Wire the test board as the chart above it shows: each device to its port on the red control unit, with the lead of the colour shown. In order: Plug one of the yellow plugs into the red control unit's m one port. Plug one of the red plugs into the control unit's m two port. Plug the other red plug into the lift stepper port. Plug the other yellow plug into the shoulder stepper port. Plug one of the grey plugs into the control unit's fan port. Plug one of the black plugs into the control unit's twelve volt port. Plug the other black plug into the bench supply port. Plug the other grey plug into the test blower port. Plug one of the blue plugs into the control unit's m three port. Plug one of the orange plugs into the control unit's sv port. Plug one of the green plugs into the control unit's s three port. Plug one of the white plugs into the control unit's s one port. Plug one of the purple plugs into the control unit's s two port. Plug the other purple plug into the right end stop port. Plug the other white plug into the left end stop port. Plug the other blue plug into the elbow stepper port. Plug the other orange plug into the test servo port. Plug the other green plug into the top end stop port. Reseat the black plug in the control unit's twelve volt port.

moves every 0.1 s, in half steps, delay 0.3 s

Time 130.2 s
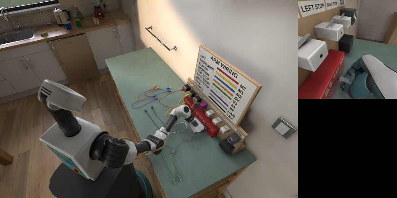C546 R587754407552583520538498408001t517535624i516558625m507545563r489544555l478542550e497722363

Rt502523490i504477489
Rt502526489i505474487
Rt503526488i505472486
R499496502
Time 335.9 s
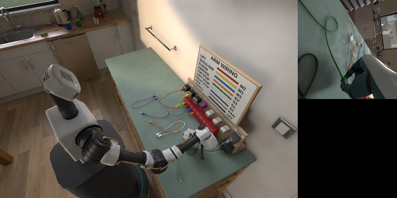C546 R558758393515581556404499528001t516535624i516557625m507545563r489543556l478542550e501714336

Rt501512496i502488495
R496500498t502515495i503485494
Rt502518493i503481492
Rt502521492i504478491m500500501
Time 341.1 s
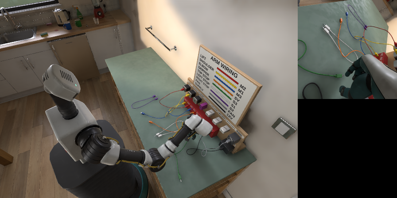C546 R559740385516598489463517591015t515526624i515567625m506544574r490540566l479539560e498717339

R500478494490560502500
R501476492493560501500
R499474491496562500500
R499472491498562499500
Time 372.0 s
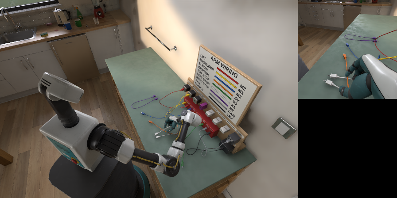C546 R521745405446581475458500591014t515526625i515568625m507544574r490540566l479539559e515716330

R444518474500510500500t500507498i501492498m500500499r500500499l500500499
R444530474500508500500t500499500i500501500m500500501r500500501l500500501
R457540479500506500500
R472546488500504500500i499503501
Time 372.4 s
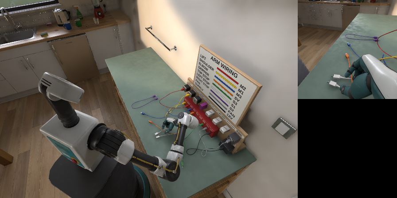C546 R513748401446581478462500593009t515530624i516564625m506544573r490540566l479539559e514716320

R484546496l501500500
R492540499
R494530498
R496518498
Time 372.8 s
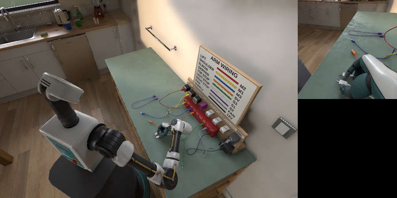C546 R507757399445581479465500594010t515529624i515565625m506544574r490540567l479539560e509719315

R496510498
hold
hold
R497502501t499504500i500495500
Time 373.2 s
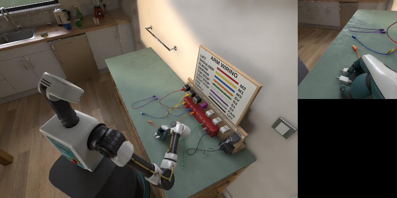C546 R507762398445581479465500594010t516529624i515565625m506544574r490540567l479539560e507722316

hold
hold
Rt500504500i501494500
Rt500504500i501494500
Rt499504500i501493500
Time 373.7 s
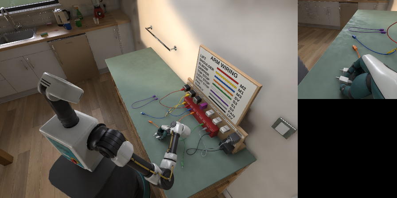C546 R506762399445581480465500594006t516532624i515563626m506544574r490540567l479539560e507722316

Rt499501500i500496499
Rt500513496i502484495m500500498r500500498l500500499
Rt502525490i505473488m500500497r500500497l500500497
Rt503532485i507467483m500500497
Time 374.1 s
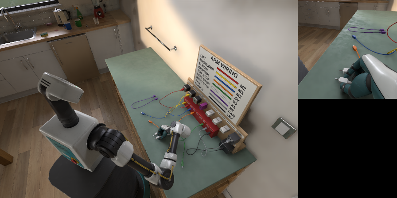C546 R506762399445581480465500594002t516534625i516559627m506544574r490540567l479539560e507722316

Rm500500497r500500497l501500497
Rm500500497r500500497l501501497
Rm500500497
R497500497m500500497r500500497l500500498
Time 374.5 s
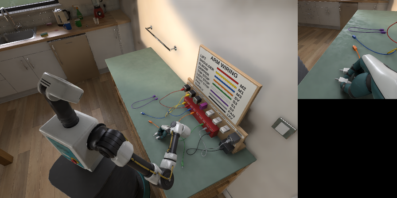C546 R506762399445581480465500594000t516536624i516557626m506544571r490540564l479539557e507722316

R497496497m500500497r500500497l500500498
R499490493
R502482486t502528488i506470485m500500497r500501497l500501498
R505474472t501520493i504478491m500500497l500501498
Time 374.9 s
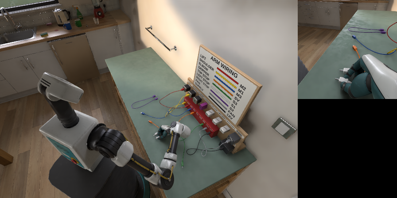C546 R506762399445581480465500594000t516536624i516557626m507544568r490540560l479540554e507721316

R509470458t501515495i503483494
R513470449t501515495m500501498r499501499l500501499
R513476449
R509480458499500502500r500501499
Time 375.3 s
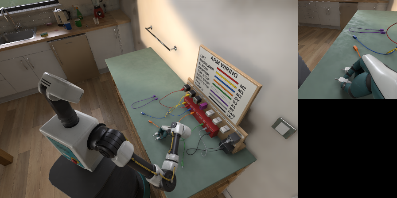C546 R507758394446581479465500594000t516535624i516557626m507544564r490541557l479541552e512713308

R505486474
R501490487
Rr499501499
hold
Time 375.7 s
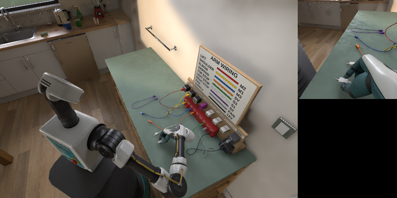C546 R510754384445581479465500594001t516535624i516557626m507545563r490542556l478541551e520697300

hold
B497499500
B488496500
B477492500
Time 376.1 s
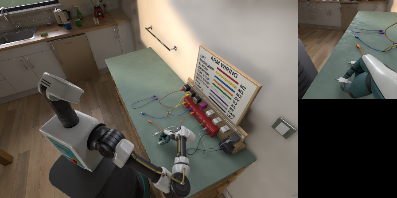C546 R510753384445581479465500594001t516535624i516557626m507545563r489543556l478541551e520696299

B467489499
R498496490 B460487499
B457486500
B460487500
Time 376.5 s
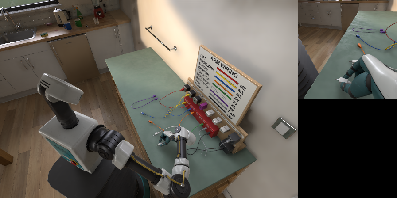C546 R509754378445581479465501594001t516535624i516557626m507545563r489543556l478541551e519695290

B466488499
B477492499
B488496500
hold
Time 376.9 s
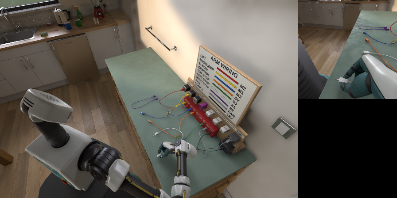C546 R506753357445581480465500594001t516535624i516557626m507545563r489543556l478541551e516696272

hold
hold
hold
hold
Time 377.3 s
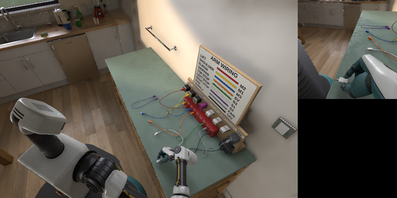C546 R506754353445581479465500594001t516535624i516557626m507545563r489543556l478541551e516697269

hold
hold
hold
R498486504498500504500
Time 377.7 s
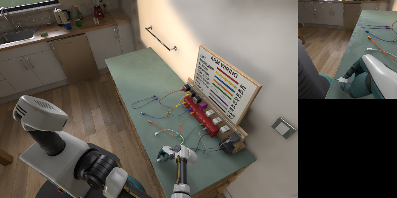C546 R506754353445581479465500594001t516535624i516557626m507545563r489543556l478541551e516696269

R500470504497500507500
R503444508494500515500
R504424510490500519500
R507408514486500527500
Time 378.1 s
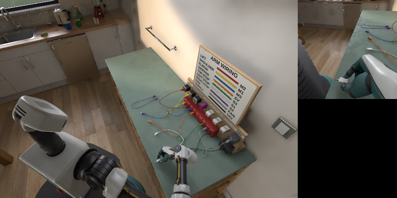C546 R506752354443580479465500594001t516535624i516557626m507545563r489543556l478541551e517695270

R507404514485500531500t501517494i503481492
R508400516484500537500t501520493i504478491
R508400516484500539500t502523491i505475489
R507400518480500542500t502526489i505473487
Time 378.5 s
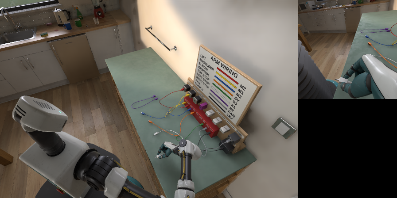C546 R507736355432568474465501594001t516535624i516557626m507545563r489543556l478541551e520692274

R507404518479500543500t503529487i506470485
R507406520478500547500t503532485i506468483
R507412520478498547500i506468483
R506414516481498540500
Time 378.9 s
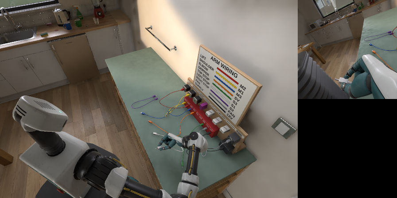C546 R509712359414539467465503594001t515535624i516557626m507545563r489543556l478541551e521696283

R502414512488500529500t504531486
R498410506493500517500t504528488i505470485r500501500
R497406501t503520493i504478491m500500499
R498402499t503516495i503482493r500501499l500501499
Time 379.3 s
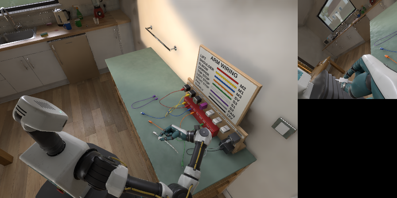C546 R510696362408512463463504593000t514536624i516557626m507545563r489543556l478541551e522697290

R496404498
R496404500t503516495i503483494
R497404501
R497404501r500500501l501499501
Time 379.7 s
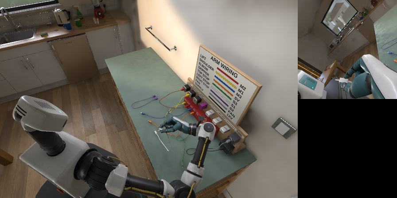C546 R510674362407507463463504593001t515535625i517557626m507545562r490543555l478542550e526690291

R496406498
R496408498t503519493i503480492
R496412498t503523491i504477490m500500501
R496414500t503519493i504480492
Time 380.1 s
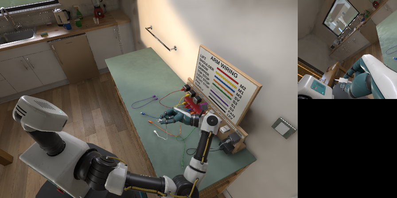C546 R510655363407507463463504593001t515535625i516557626m507545562r490543556l478542551e528685295

R496412500t503522492i504477490
R496416500t504525490i503474488
R496428500t504522492i499477490
R496446498t507524490i502474488
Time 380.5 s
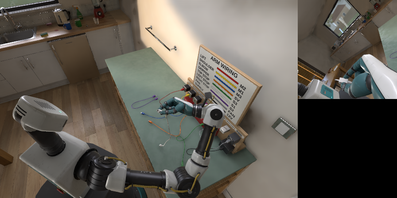C546 R510639363407507463463504593001t515535624i520557627m507545563r490543556l478542551e530680303

R496464498t508528488i504472486
R496482498t507526489i505474487
Rt504518494i504482493m500500499r500500499l500501499
Rt502516495i503484494
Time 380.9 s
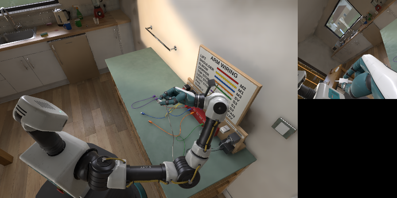C546 R510626363407507463463504593001t514535624i516557626m507545563r490543556l478542551e530677309

Rt501516495
Ri500483493
hold
hold
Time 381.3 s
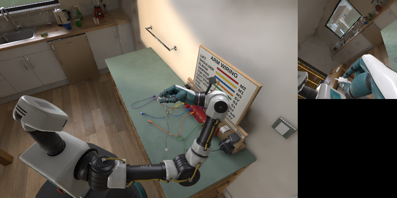C546 R510625363407507463463504593001t517535625i518557626m507545562r490543555l478542550e530677310

R494496498
hold
hold
hold
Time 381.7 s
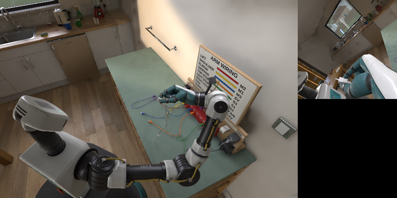C546 R510625363407507463463504593001t517534625i517557626m507545562r490543555l478542550e530677310

hold
hold
hold
hold
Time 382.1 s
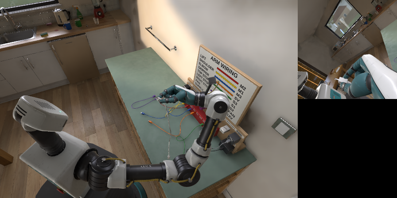C546 R510625363407507463463504593001t517534625i517557626m507545562r490543555l478542550e530677310

hold
hold
hold
hold
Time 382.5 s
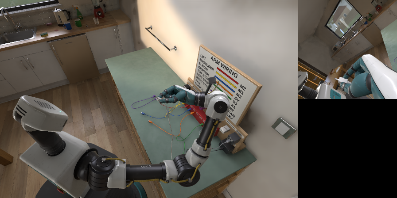C546 R510625363407507463463504593001t517534625i517557626m507545562r490543555l478542550e530677310

hold
hold
hold
hold
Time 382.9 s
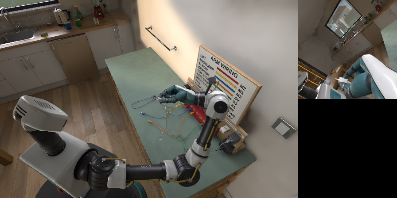C546 R510625363407507463463504593001t517534625i517557626m507545562r490543555l478542550e530677310

Rt501517494i501484494m500500501l500499501 B501501500
B507503500
B516508500
B525513500
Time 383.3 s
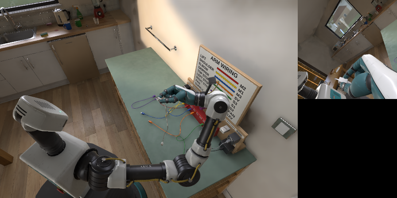C546 R510625363407507463463504593001t517534625i517557626m507545562r490543555l478542550e530677310

B533517501
B539520501
B542522501
R499498497 B543522501
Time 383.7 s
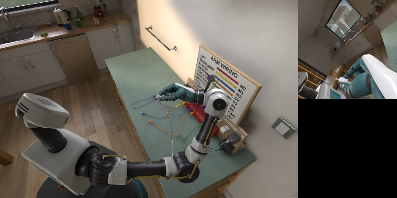C546 R510625370407507463463504593001t516535625i516557626m507545563r490543555l477542551e530677322

B539520501
B535518501
B528514501
B519510500
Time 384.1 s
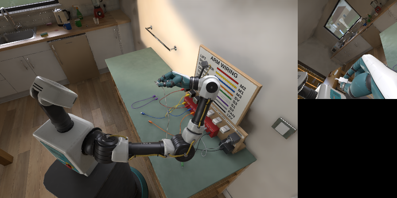C546 R509625393408507463463504593001t516535625i516557626m507545563r490543555l477542551e530677342

B510505500
hold
hold
hold
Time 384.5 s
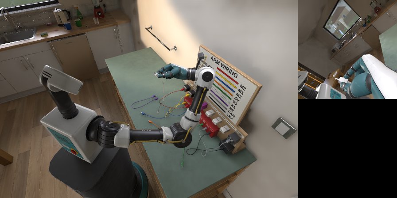C546 R509625405408507462463504593001t516535625i516557626m507545563r490543555l477542551e530676351

hold
hold
hold
hold
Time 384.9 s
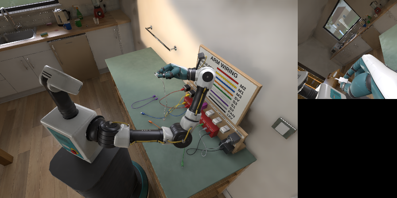C546 R510625404408507463463504593001t516535625i516557626m507545563r490543555l477542551e530677352

Rt500516494i503483494
hold
hold
hold
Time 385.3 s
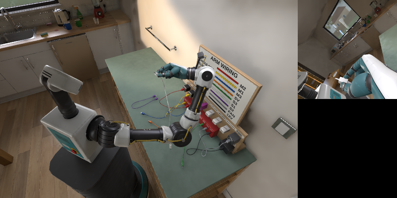C546 R509625405408507462463504593001t516535625i516557626m507545563r490543555l477542551e530677352

hold
hold
hold
hold
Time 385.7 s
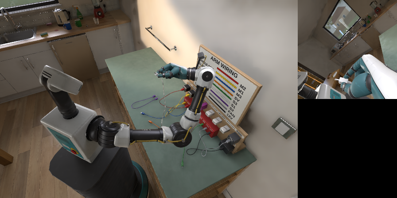C546 R509625405408507462463504593001t515535624i516557626m507545563r490543555l477542551e530677352

hold
hold
hold
hold
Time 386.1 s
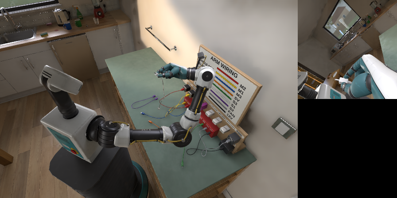C546 R509625405408507462463504593001t515535624i516557626m507545563r490543555l477542551e530677352

hold
R490496498506498496500
R484494497513496490500
R474492495526494480500
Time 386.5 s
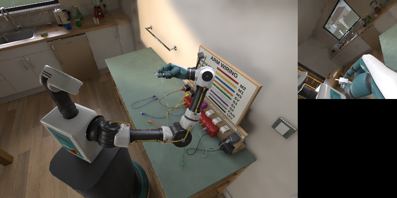C546 R509625405408507462463504593001t515535624i516557626m507545563r490543555l477542551e530677352

R466490494538492472500
R458488491546490467500
R455488489550488465500
R453488489550486465500
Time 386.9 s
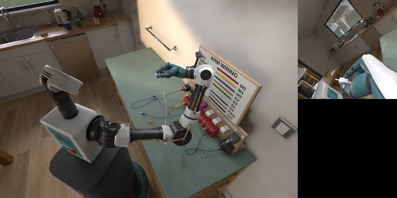C546 R506625404410521461460496591001t515535624i516557626m507545563r490543555l477542551e530675356

R453490489550484465500
R455492488549486466500
R459498489544486469500
R471514492534490475500
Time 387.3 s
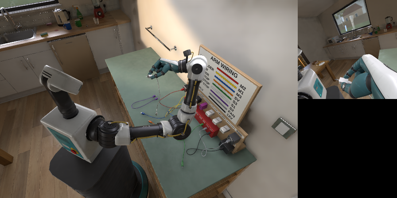C546 R498625403423555467448478583001t515535624i516557626m507545563r490543555l477542551e529671362

R482532497522492483500
R498550499512496492500
R507560503
R511566505
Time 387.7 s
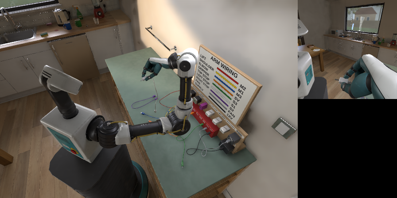C546 R492629402441578480435468569001t515535624i516557626m507545563r490543555l477542551e530670362

R511568505
R510566507498502499500
R513562510496506498500
R520552519491516501500
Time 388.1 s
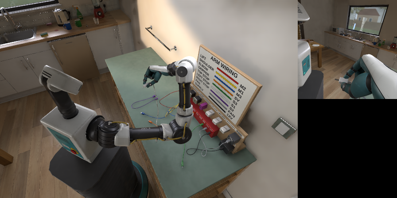C546 R494641403442579481434468568001t515535624i516557626m507545563r490543555l477542551e530676351

R530542532485526500500t502517494i503481492
R540532545478538500500t502516495i503483493
R545528554471548501500t503519494i504480492
R548528555469554502500t503522492i504477490
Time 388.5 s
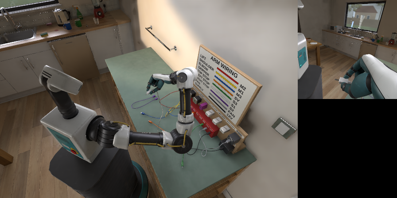C546 R498654406440578482439471574001t515535624i516557626m507545563r490543555l477542551e530680343

R549532553468556504500t503525490i504474489
R549534549470554505500t504527488i501471486
R550538547469556506500t506530487i503469484
R549540543469556506500t507531486i505468483
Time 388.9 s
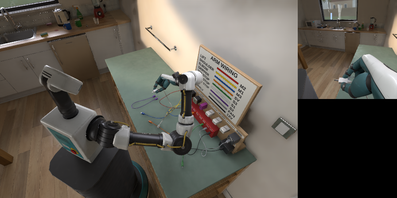C546 R508661416433573488469487594000t514536624i520557626m507545563r490543555l477542551e529683344

R550542541469556506500
R549546538469556506500t508532485
R549548534471556507500
R546550530471556507500
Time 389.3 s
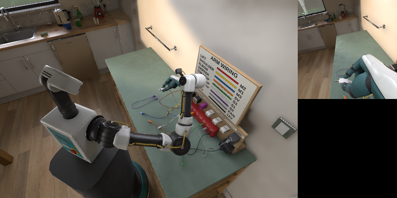C546 R519669426427568500507508599000t513536624i517557626m507545563r490543555l477542551e527687346

R546550526471556507500
R543552522473556508500
R544556519474558506500
R543558516472558505500
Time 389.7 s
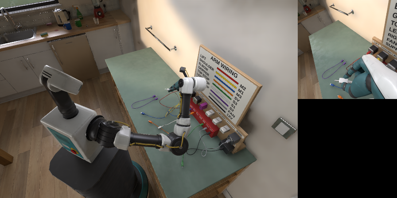C546 R530680433425565515543530585000t514536624i517557626m507545563r490543555l477542551e525692349

R540558513472558504500
R537560509475558503500
R535560504475558503500
R533560499476558501500
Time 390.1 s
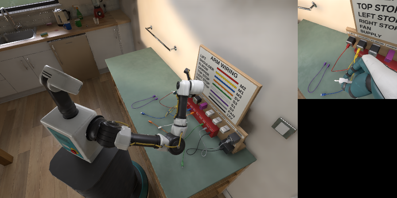C546 R540692437431565532569547554000t514536624i517557626m507545563r490543555l477542551e522699354

R533560499475560498500t509532485
R530562495476560494500
R526560494477560493500
R524560489476560490500
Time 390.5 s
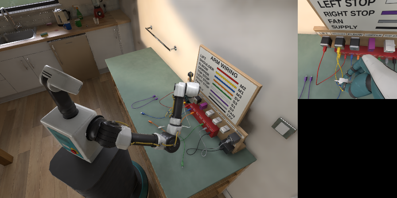C546 R549705438446571546583554513000t514536624i517557626m507545563r490543555l477542551e515708360

R521556487477558488500
R517556485478558484500t502531485
R513554484480558481500
R511550483480556476500t499531485
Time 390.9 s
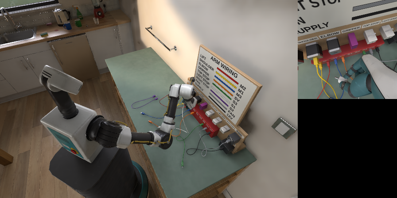C546 R556719437471581551582549469000t520536625i516557626m507545563r490543555l477542551e506715370

R507548483479554472500
R503544484482552466500
R499540487484548465500
R497524492490530476500
